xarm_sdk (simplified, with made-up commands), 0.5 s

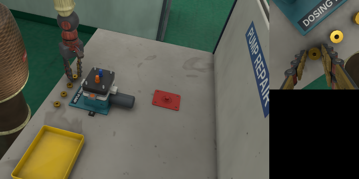R 415 -49 26, -1 0 -100, -85 -53 1, 34. Camera 524 -852 737, 16 69 -71, 99 -13 10
arm.set_servo_cartesian([415.4, -48.6, 26.2, 179.7, 0.2, -57.9])
arm.set_gripper_position(219)

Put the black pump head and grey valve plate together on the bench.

arm.set_servo_cartesian([419.0, -52.4, 118.6, 179.7, 0.0, -70.9])
arm.set_gripper_position(476)
